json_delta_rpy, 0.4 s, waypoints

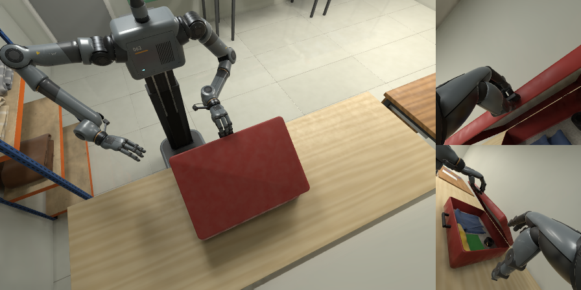R 456 -256 322, 37 37 -85, 61 60 52, 96, tips 17 -13 121, 29 106 123, 6 107 124, -18 107 121. L 541 154 340, 76 -1 -65, -65 1 -76, 13, tips 17 -32 124, 25 -61 124, 6 -61 124, -14 -62 121. Base. Camera 1079 -81 1172, -50 19 -85, 41 91 -4

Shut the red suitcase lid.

{"right": {"position": {"x": 0.6, "y": -0.3, "z": -0.6}, "thumb": {"thumb_x": -0.7, "thumb_y": -0.8, "thumb_z": 0.2}, "index": {"index_x": 0.3, "index_y": -0.1, "index_z": 0.0}, "middle": {"middle_x": 0.0, "middle_y": -0.2, "middle_z": 0.0}, "ring": {"ring_x": -0.1, "ring_y": 0.2, "ring_z": 0.0}}, "left": {"position": {"x": -18.9, "y": 0.4, "z": -32.3}, "rotation": {"roll": -0.3, "pitch": -5.3, "yaw": 0.0}, "grip": 0.10, "thumb": {"thumb_x": 0.9, "thumb_y": -3.8, "thumb_z": -1.3}, "index": {"index_x": -0.2, "index_y": -0.4, "index_z": -0.3}, "middle": {"middle_x": 0.0, "middle_y": 0.1, "middle_z": -0.1}, "ring": {"ring_x": 0.1, "ring_y": -0.1, "ring_z": 0.0}}, "base": {"forward": -0.1, "left": 0.0, "turn_left": 0.0}}
